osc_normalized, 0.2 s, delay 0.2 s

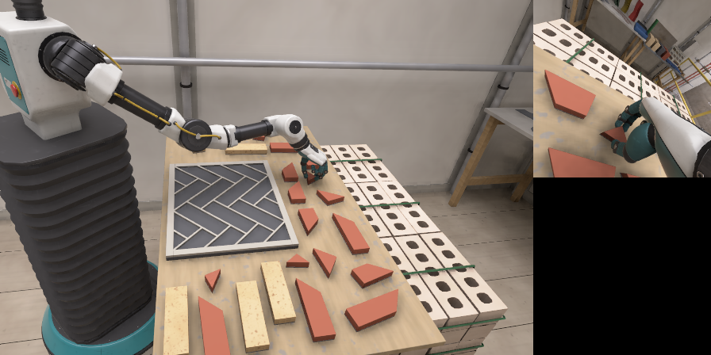R 572 -572 923, 0 0 -100, 65 -76 0, 21, tips 15 27 124, 24 62 125, 6 63 125, -10 40 66, -21 39 59. Base. Camera -359 -1085 1616, 65 50 -57, 65 -75 8

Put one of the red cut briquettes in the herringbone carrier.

[-0.001, 0.001, 0.087, 0.000, 0.000, 0.000, 0.92, 0.001, 0.008, -0.001, -0.001, -0.012, -0.006, 0.000, -0.007, -0.001, 0.000, -0.001, -0.017, 0.000, 0.007, -0.011, 0.000, 0.000, 0.000]
